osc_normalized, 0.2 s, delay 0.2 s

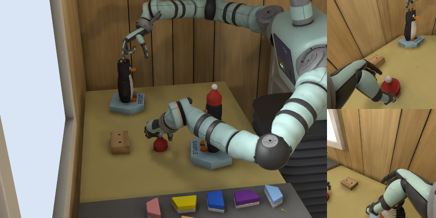R 622 -193 212, -9 62 -78, 99 14 -1, 46, tips 13 -1 105, 12 79 106, 6 36 62. L 560 110 48, -16 -47 -87, -95 33 0, 39, tips 13 -3 105, 12 -74 105, 5 -36 58. Base. Camera 625 1406 805, -6 -89 -45, -100 8 -2

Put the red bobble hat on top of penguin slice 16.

[-0.085, 0.263, -0.180, -0.003, 0.004, -0.084, -0.14, 0.000, 0.000, 0.000, 0.000, 0.000, 0.000, 0.000, 0.000, 0.000, 0.000, 0.272, 0.151, 0.000, 0.000, 0.000, 0.02, 0.000, 0.000, 0.000, 0.006, 0.002, 0.000, 0.000, 0.000, 0.000, 0.000, 0.000, 0.000]
